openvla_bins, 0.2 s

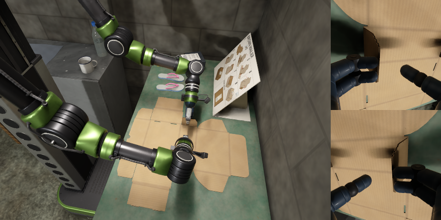R 74 189 810, 8 40 91, -16 91 -38, 30, tips 0 -29 130, 12 18 126, -12 18 126. L 108 50 934, -4 87 50, -18 48 -86, 30, tips 0 29 129, 12 -18 126, -12 -18 126. Base. Camera 804, 0 -66 -75

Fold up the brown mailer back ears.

130 124 143 151 139 116 71 128 128 128 128 130 129 128 130 130 126 143 125 101 135 124 71 128 128 128 128 125 129 128 126 130 128 128 128
